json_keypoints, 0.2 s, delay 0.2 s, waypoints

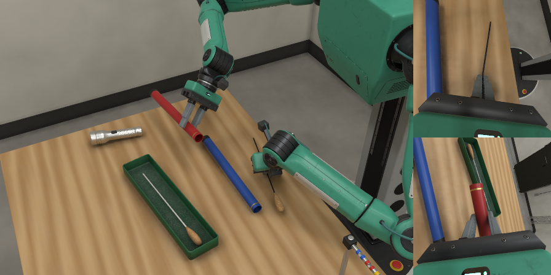R 592 -70 929, 62 43 -65, 72 1 69, 27. L 402 76 815, -9 -49 -87, -99 17 0, 3. Camera 877 1006 1843, -23 -72 -65, -94 33 -3
{"right": {"points": [517.1, -122.2, 1007.7, 574.9, -70.5, 913.2, 608.6, -69.9, 945.7]}, "left": {"points": [411.9, 134.9, 919.4, 390.4, 77.8, 815.4, 412.9, 74.0, 815.4]}}

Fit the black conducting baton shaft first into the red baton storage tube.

{"right": {"points": [517.0, -122.5, 1008.3, 584.4, -70.9, 922.8, 598.8, -70.6, 936.7]}, "left": {"points": [410.6, 134.7, 922.0, 391.2, 76.8, 818.1, 411.0, 73.7, 818.1]}}
